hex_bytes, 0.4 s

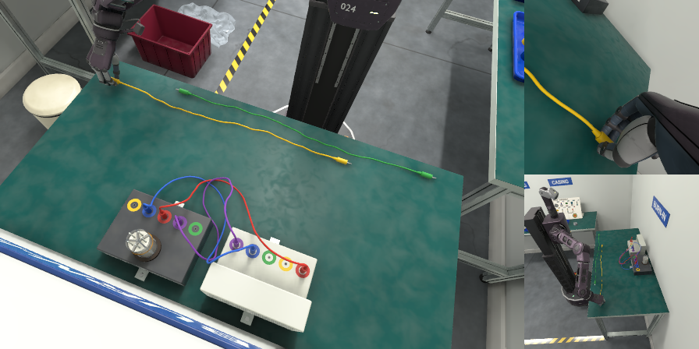R -387 685 632, -6 100 2, -34 0 -94, 7, tips 13 29 104, 19 49 105, 6 48 105, -9 34 48, -18 34 43. Base. Camera 713, 5 90 44, 100 -6 0

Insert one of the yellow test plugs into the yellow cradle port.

9838994306CF96896CFFF7FA7FA80C80080080080080080080380A7F47FC80C7F6800800800
